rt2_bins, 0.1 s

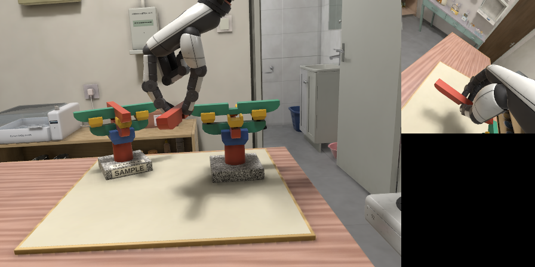R 659 94 207, 0 0 -100, 99 -17 0, 14, tips 22 48 176, 34 84 177, 9 84 178, -14 60 79, -31 59 72. Base. Camera 611 768 324, 1 -97 -25, -100 1 -6

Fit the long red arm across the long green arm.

0 120 120 134 128 128 130 254 128 128 128 128 128 128 128 128 128 128 128 128 128 128 128 128 128 128
